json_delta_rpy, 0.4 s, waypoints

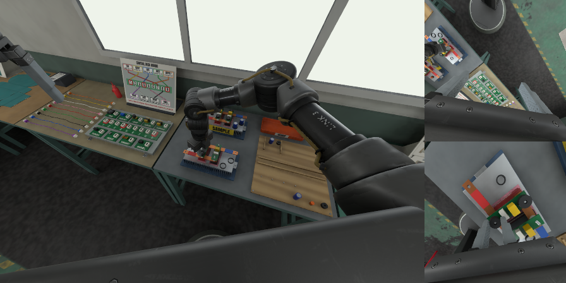R 519 -14 947, 0 0 -100, 62 -78 0, 24. L 400 321 1362, 0 0 -100, -22 98 0, 110. Base. Camera 124 -10 1533, 61 -8 -79, -14 -99 0

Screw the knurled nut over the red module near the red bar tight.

{"right": {"position": {"x": 1.0, "y": -1.0, "z": 0.8}, "rotation": {"roll": 0.2, "pitch": -0.2, "yaw": -57.9}, "grip": 0.16}, "left": {"position": {"x": 0.1, "y": -0.4, "z": -0.1}}, "base": {"forward": 0.1, "left": 0.0, "turn_left": 0.0}}
